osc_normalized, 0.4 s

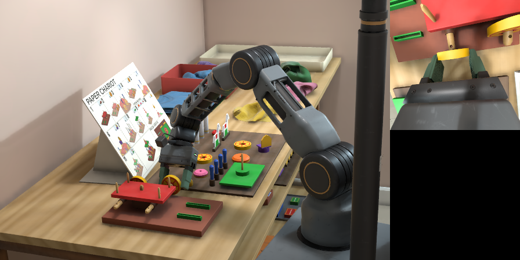R 530 -63 48, -8 58 -81, 99 14 0, 55. Base. Camera -351 1333 815, 47 -81 -35, -87 -48 -5

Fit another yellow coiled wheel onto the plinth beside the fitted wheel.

[-0.019, 0.121, -0.001, 0.000, 0.000, 0.000, -0.07, 0.000, 0.000, 0.000]
